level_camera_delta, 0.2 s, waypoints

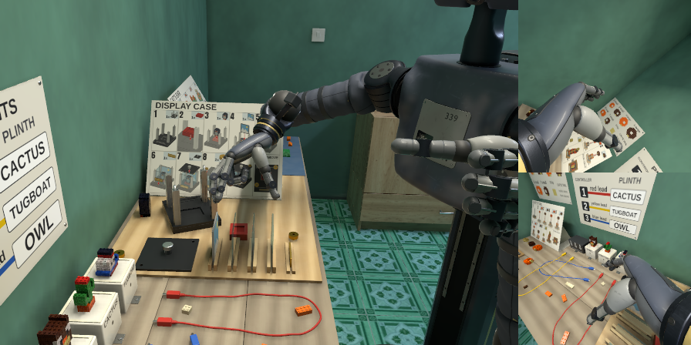R -15 378 755, 10 80 -59, -96 -7 -27, 96, tips 15 -12 123, 23 106 124, 6 106 125, -10 40 66, -21 39 60. L 155 127 336, -98 -14 -12, -15 21 97, 96, tips 15 12 123, 21 -106 124, 4 -106 125, -13 -107 122, -28 -104 102. Base. Camera 608, 1 40 92, 100 -3 0

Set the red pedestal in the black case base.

R490530562529508505500t500500500i499500500m499500500r500500500l500500501 L500500500 B500500500
